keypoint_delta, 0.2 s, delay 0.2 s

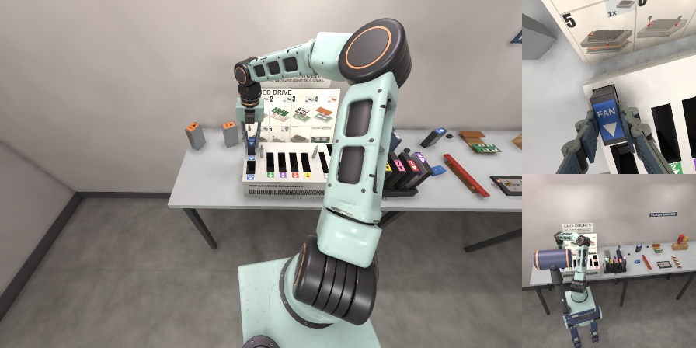R -39 536 577, -1 100 0, 100 1 -2, 29. Base. Head -9 53. Camera 689, 0 79 61, 100 0 0

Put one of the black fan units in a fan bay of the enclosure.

R500525500526500499472500500 B500500500
